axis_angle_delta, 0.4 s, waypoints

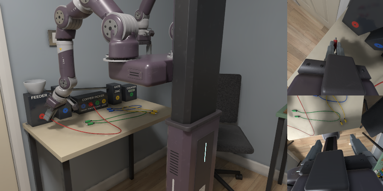R 310 -162 344, 0 0 -100, 0 -100 0, 94. L 462 331 80, 50 29 -82, 50 -87 0, 11. Base. Camera -561 684 455, 69 -68 -26, -70 -71 0

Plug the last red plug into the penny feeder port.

right position: 0.1 0.0 0.0
left position: 1.6 -0.5 0.7; rotation: -0.02 -0.01 -1.00 16.3; gripper: 0.0
base: 0.0 0.0 0.0
